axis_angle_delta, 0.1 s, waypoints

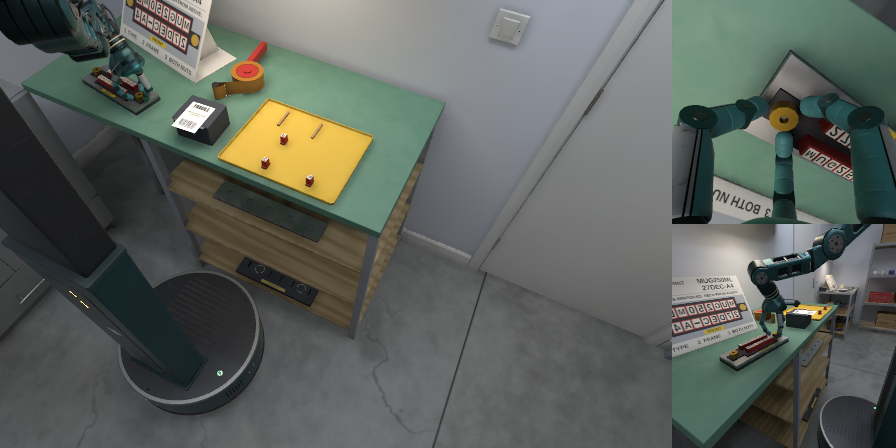R 425 311 941, -1 1 -100, 7 100 1, 35, tips 0 -26 152, 23 13 152, -22 13 152. Base. Camera -304 -685 1836, 53 21 -82, 43 -90 5

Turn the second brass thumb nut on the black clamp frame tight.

position: -0.1 0.0 -0.1; rotation: 0.00 -0.02 1.00 24.5; thumb: 0.0 0.0 0.0; index: -0.1 0.0 0.0; middle: -0.1 0.1 0.1
base: 0.0 0.0 0.0
